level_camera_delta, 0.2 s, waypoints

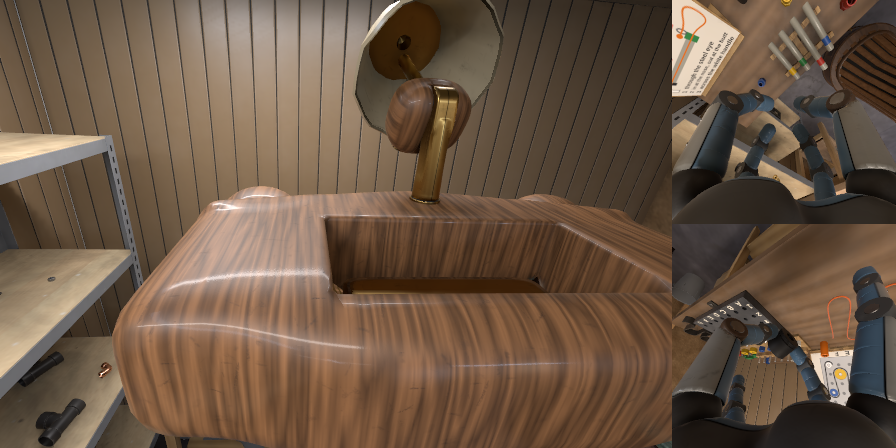R 117 972 961, 30 87 39, -39 -26 88, 31, tips 0 -25 179, 120 0 176, 0 25 179, -120 0 176. L -343 806 918, 0 100 0, 100 0 8, 45, tips 0 33 179, 33 0 179, 0 -32 179, -33 0 178. Base. Camera 1127, 2 39 92, 100 -5 0

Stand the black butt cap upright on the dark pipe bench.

R491495491506478489485t500508496i500500500m500489495r500500500 L501500500500500500501t500500500i500500500m500499500r500500500 B500500500
